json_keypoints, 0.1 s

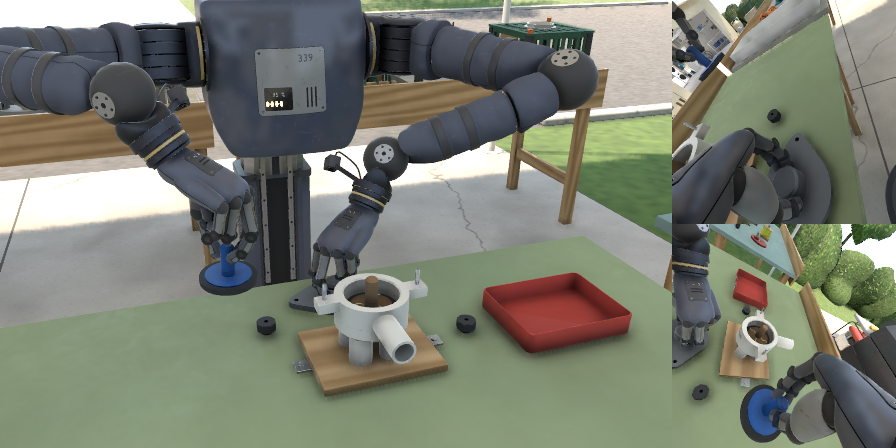R 495 -173 191, 0 0 -100, 48 88 0, 10, tips 16 34 124, 24 59 125, 7 57 126, -10 42 56, -22 42 51. L 349 13 27, 0 0 -100, -52 85 0, 33, tips 15 -21 125, 24 -68 126, 6 -69 125, -10 -42 56, -22 -42 51. Base. Camera 1221 -242 558, -87 26 -42, 28 96 0
{"right": {"points": [494.6, -172.9, 311.2, 487.7, -185.9, 191.2, 501.8, -159.9, 191.2], "thumb": [15.7, 33.6, 124.4], "index": [23.6, 59.0, 125.2], "middle": [6.7, 57.4, 125.8], "ring": [-9.9, 42.2, 56.2], "little": [-21.8, 41.8, 51.0]}, "left": {"points": [349.1, 13.4, 147.4, 334.9, 35.7, 27.4, 362.6, -9.2, 27.4], "thumb": [15.0, -20.6, 124.6], "index": [24.4, -68.1, 125.6], "middle": [6.0, -68.8, 125.3], "ring": [-10.5, -42.0, 56.0], "little": [-22.1, -42.0, 50.7]}, "base": [0.0, 0.0, 0.000]}

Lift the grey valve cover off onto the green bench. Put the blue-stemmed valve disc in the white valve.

{"right": {"points": [494.8, -172.7, 311.6, 490.2, -181.5, 191.6, 499.8, -164.0, 191.6], "thumb": [17.1, 50.4, 118.7], "index": [22.4, 51.8, 122.4], "middle": [5.9, 47.9, 121.7], "ring": [-10.0, 42.4, 56.1], "little": [-21.5, 41.8, 50.9]}, "left": {"points": [349.5, 13.8, 147.1, 334.3, 37.7, 27.2, 363.7, -10.0, 27.0], "thumb": [15.0, -18.6, 124.6], "index": [24.4, -71.1, 125.6], "middle": [6.0, -71.8, 125.3], "ring": [-10.7, -42.2, 55.9], "little": [-21.6, -41.6, 50.8]}, "base": [-0.2, 0.0, 0.000]}
